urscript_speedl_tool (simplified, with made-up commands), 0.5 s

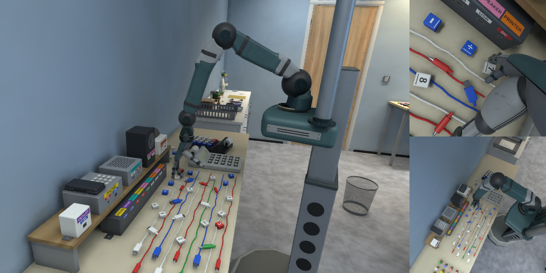R -35 516 1036, 56 80 -20, -76 60 26, 96, tips 20 -13 123, 26 139 102, 4 113 125. Base. Camera 1373, 2 32 95, 100 -5 0

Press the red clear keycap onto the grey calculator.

speedl(in_tool([-0.097, 0.036, -0.026, 0.00, -0.98, -1.30]), a=5)
rq_move(0)
set_thumb([0.000, 0.000, 0.000])
set_index([0.000, 0.000, 0.000])
set_middle([0.000, 0.000, 0.000])
set_base([0.000, 0.000, 0.000])
